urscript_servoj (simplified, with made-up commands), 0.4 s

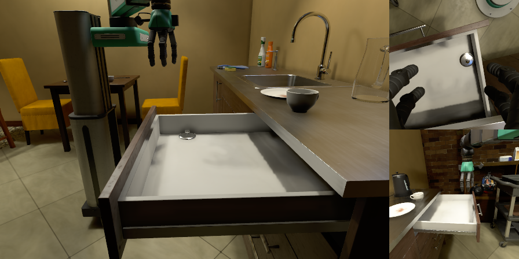R joints 65 64 64 0 -90 -142, 307 -550 290, 0 0 -100, 23 97 0, 94, tips 18 -57 147, 18 53 147, -18 53 147, -18 -53 147. Torso joints 974. Camera 382 -1330 332, 3 94 -35, 100 -3 -1
servoj([1.1336, 0.064, 0.064, -0.0017, -1.5712, -2.4722])
rq_move(65)
set_thumb([0.018, -0.057, 0.147])
set_index([0.018, 0.053, 0.147])
set_middle([-0.018, 0.053, 0.147])
set_ring([-0.018, -0.053, 0.147])
set_torso([0.974])

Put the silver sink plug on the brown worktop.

servoj([1.1043, 0.065, 0.065, -0.0027, -1.5718, -2.1549])
rq_move(121)
set_thumb([0.018, -0.045, 0.147])
set_index([0.018, 0.034, 0.147])
set_middle([-0.018, 0.034, 0.147])
set_ring([-0.018, -0.034, 0.147])
